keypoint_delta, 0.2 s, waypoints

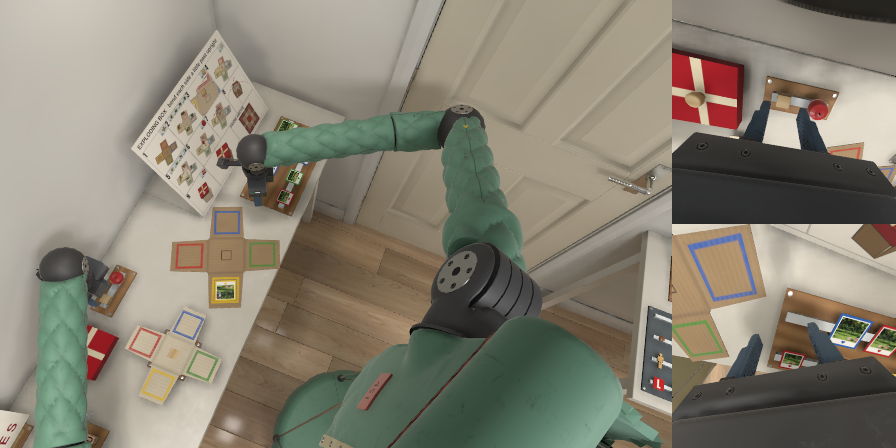R -77 1214 601, 0 100 0, -13 0 99, 64. L -444 1204 291, 0 100 0, 36 1 93, 38. Base. Camera 2076, 11 92 39, 99 -12 0

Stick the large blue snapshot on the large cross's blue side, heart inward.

R515500559475500500523500499 L500500500 B500500500
